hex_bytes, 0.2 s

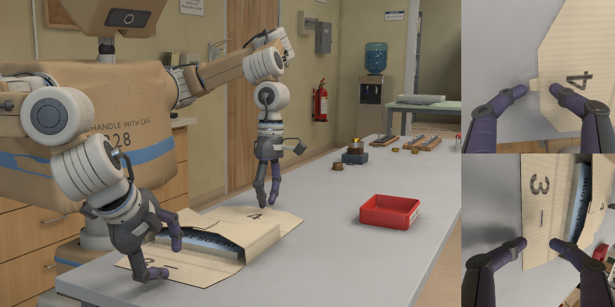R -97 303 728, 33 74 58, 36 -67 65, 29, tips 0 -23 146, 0 23 146. L 83 315 1098, -4 100 -7, -49 -8 -87, 29, tips 0 23 146, 0 -22 147. Base. Camera 338, 0 19 98, 100 0 0

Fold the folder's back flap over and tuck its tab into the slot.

7FF7D2844800800800C5380080080080080080080B80384A800800800C5D800800800800800800800800800
